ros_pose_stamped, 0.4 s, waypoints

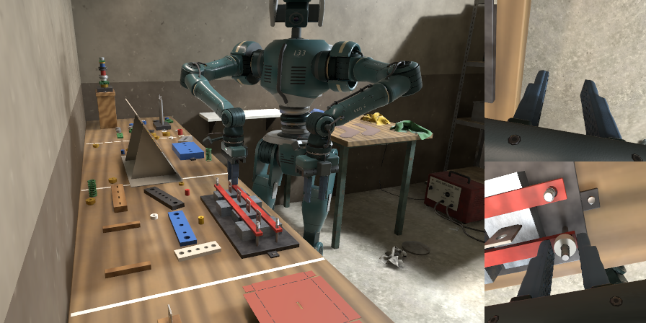R 465 1 917, 0 -1 -100, -58 -81 1, 26. L 494 304 938, 0 0 -100, -82 58 0, 36. Base. Camera 1417 662 1344, -80 -52 -30, -55 83 1
right_pose: {position: {x: 0.4652, y: 0.0013, z: 0.9174}, orientation: {x: 0.952, y: -0.306, z: 0.003, w: 0.004}}
right_gripper: {position: 0.0260}
left_pose: {position: {x: 0.4941, y: 0.3043, z: 0.9376}, orientation: {x: 0.459, y: -0.889, z: 0.001, w: 0.000}}
left_gripper: {position: 0.0355}
base: {forward: 0.0000, left: 0.0000, turn_left: 0.000}

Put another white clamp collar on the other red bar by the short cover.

right_pose: {position: {x: 0.4651, y: 0.0013, z: 0.9213}, orientation: {x: 0.952, y: -0.307, z: 0.003, w: 0.003}}
right_gripper: {position: 0.0399}
left_pose: {position: {x: 0.4941, y: 0.3044, z: 0.9376}, orientation: {x: 0.459, y: -0.889, z: 0.001, w: 0.000}}
base: {forward: -0.0001, left: -0.0002, turn_left: 0.000}
